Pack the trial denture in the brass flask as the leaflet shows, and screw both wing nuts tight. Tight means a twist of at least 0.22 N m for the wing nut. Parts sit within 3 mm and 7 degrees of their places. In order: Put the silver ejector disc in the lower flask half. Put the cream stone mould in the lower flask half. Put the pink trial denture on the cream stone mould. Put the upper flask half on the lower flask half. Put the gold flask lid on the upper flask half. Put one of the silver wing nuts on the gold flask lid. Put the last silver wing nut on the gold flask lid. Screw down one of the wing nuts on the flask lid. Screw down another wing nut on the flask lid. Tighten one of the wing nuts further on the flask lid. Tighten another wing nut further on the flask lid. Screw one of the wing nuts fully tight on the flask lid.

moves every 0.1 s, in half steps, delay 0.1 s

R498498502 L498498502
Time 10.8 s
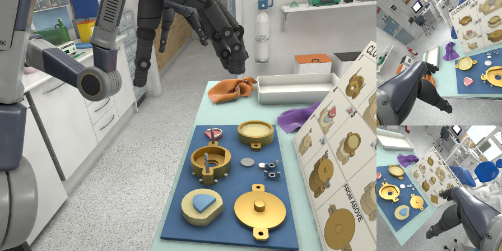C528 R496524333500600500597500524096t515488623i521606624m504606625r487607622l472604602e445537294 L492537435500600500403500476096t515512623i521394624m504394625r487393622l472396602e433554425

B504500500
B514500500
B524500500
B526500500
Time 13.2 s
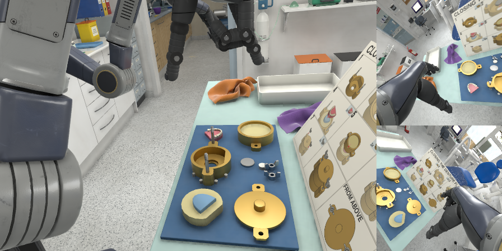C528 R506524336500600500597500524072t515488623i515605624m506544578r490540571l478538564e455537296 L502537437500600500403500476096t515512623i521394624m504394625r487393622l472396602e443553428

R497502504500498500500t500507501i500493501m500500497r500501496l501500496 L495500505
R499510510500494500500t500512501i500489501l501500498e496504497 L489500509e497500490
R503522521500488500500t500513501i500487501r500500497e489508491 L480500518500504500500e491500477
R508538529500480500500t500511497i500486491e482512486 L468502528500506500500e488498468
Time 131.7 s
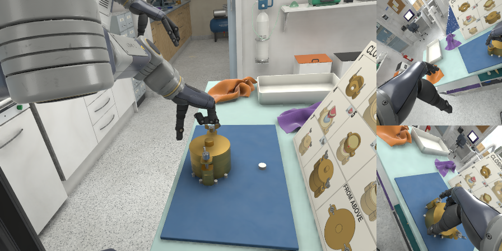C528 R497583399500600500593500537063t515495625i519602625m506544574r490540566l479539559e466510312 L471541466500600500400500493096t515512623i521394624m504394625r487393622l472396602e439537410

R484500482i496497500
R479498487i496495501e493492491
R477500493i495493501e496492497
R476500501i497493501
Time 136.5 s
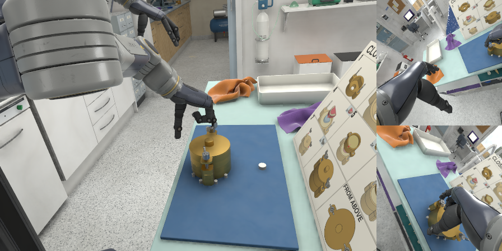C528 R496583402500600500593500537062t515494625i517599626m506544574r490540566l479539559e468510316 L471541466500600500400500493096t515512623i521394624m504394625r487393622l472396602e439537410

R499500476
R493500477i497501499
R488498480i497499500
R484498486i497497501
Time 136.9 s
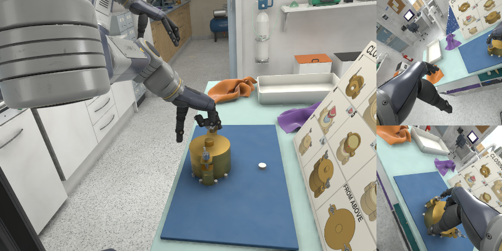C528 R497584397500600500593500537064t515494625i516604624m506544574r490540566l479539559e466510311 L471541466500600500400500493096t515512623i521394624m504394625r487393622l472396602e439537410

R479500489i498495502e495494493
R476500497i498493502
R475500503i499492503
R476500511i500491502
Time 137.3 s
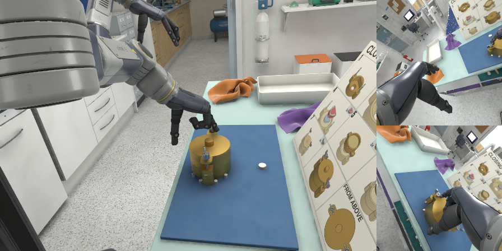C528 R494583395501600500593499537065t515495625i513605624m506544574r490540566l479539559e464509309 L471541466500600500400500493096t515512623i521394624m504394625r487393622l472396602e439537410

R478500517i502491502
R481502522
R488500527i503500500
R496498528i502504498
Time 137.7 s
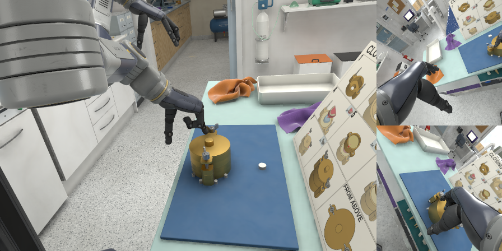C528 R490584397500600500593500536058t515495625i513592627m506544574r490540566l479539559e466510312 L471541466500600500400500493096t515512623i521394624m504394625r487393622l472396602e439537410

R501498526i503507498
R505498521i502508497e509500521
R512498516i502511496e506496515
R517500508i501514495
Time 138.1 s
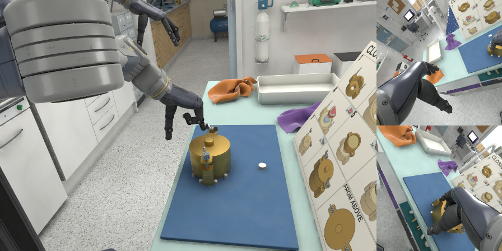C528 R490584402500600500593500537057t515494625i516590628m506544574r490540566l479539559e469510316 L471541466500600500400500493096t515512623i521394624m504394625r487393622l472396602e439537410

R520500503i500514494
R519498496i500513495
R517498490i499509497
R516498486i498505499
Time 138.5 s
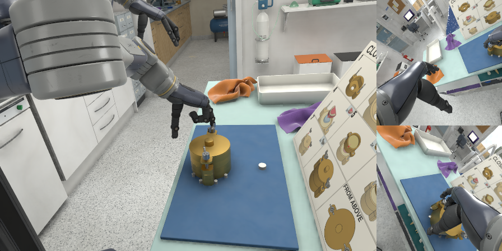C528 R494584403500600500593500537064t515494625i517603623m506544574r490540566l479539559e469511317 L471541466500600500400500493096t515512623i521394624m504394625r487393622l472396602e439537410

R508500483i498498502
R503500480i499493504
R497500479i500492504
R496496485
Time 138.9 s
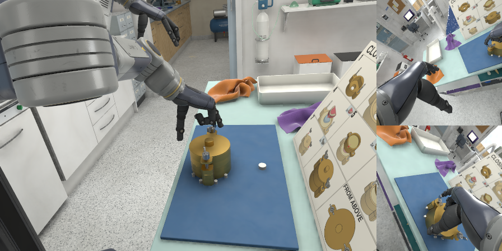C528 R497584399500600500593500537065t515495625i515606623m506544574r490540566l479539559e467511313 L471541466500600500400500493096t515512623i521394624m504394625r487393622l472396602e439537410

R497494494i500497501e495488493
R498488500
R496478501i500499500
R495472495e493494491
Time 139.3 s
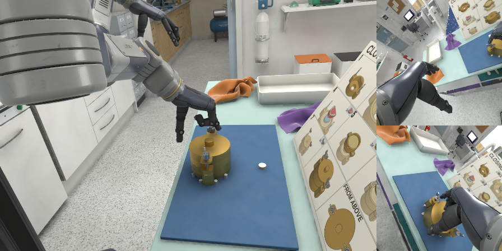C528 R497582397500600500593500537062t515495625i515600626m506544574r490540566l479539559e465508311 L471541466500600500400500493096t515512623i521394624m504394625r487393622l472396602e439537410

R494472483e487510474
R492474467e479516463
R488482450e467524445
R486490436e456532438
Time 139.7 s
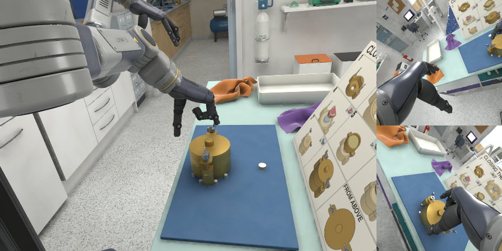C528 R496577393500600500593500537062t515494625i515599626m506544574r490540566l479539559e462509306 L471541466500600500400500493096t515512623i521394624m504394625r487393622l472396602e439537410

R484498425e442520434
R483502427e437506439
R486502438e442498452
R490500456
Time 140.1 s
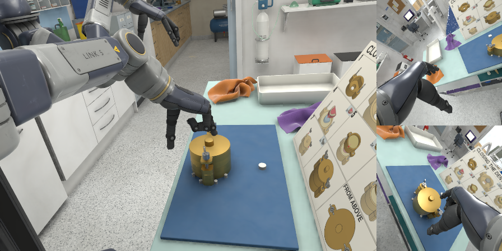C528 R493576377500600500593500537062t515494625i515599625m506544574r490540566l479539559e450514291 L471541466500600500400500493096t515512623i521394624m504394625r487393622l472396602e439537410

R491500473
R494500485
hold
hold
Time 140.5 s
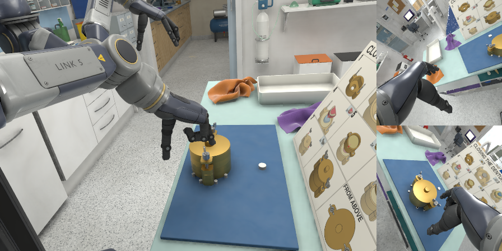C528 R492576370500600500593500537062t515494625i515599625m506544574r490540566l479539559e442513285 L471541466500600500400500493096t515512623i521394624m504394625r487393622l472396602e439537410

hold
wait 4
R498504500
R498510500
R498518500
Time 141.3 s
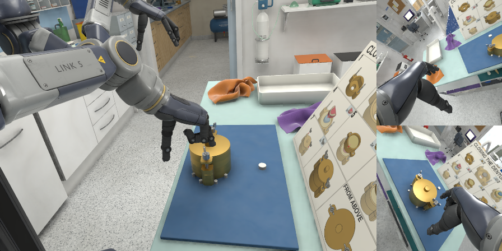C528 R492577369500600500593500537062t515494625i515599625m506544574r490540566l479539559e442514285 L471541466500600500400500493096t515512623i521394624m504394625r487393622l472396602e439537410

R498524500
R498520502
R498514500
R497508492
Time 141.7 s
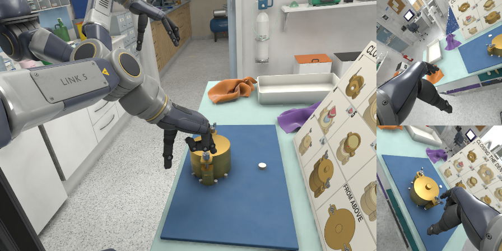C528 R492582369500600500593500537062t515494625i515599625m506544574r490540566l479539559e442517285 L471541466500600500400500493096t515512623i521394624m504394625r487393622l472396602e439537410

R496500483
R490498483
R486498486e483492492
R483498490
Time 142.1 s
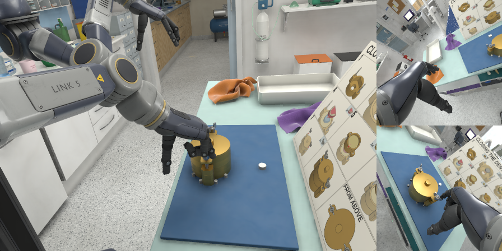C528 R491582366500600500593500537062t515494625i515599625m506544574r490540566l479539559e439518283 L471541466500600500400500493096t515512623i521394624m504394625r487393622l472396602e439537410

R481500493
R478500501
R475500505i500496501
R476500511i500495502
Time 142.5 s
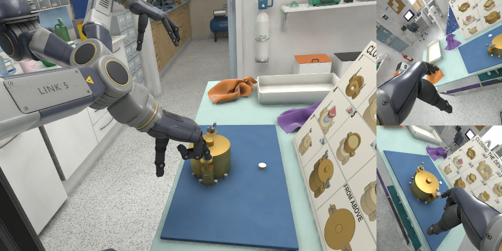C528 R488582365500600500593500537064t515494625i515603624m506544574r490540566l479539559e436517282 L471541466500600500400500493096t515512623i521394624m504394625r487393622l472396602e439537410

R480498518i501494502
R485498522i501493502
R488500527
R494500528i503497501
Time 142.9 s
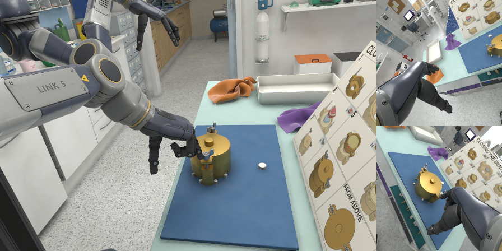C528 R485583367500600500593500536061t515494625i513598626m506544574r490540566l479539559e438518282 L471541466500600500400500493096t515512623i521394624m504394625r487393622l472396602e439537410

R501498526
R509498523i503502500e526496518
R514498518
R517498512i501505499
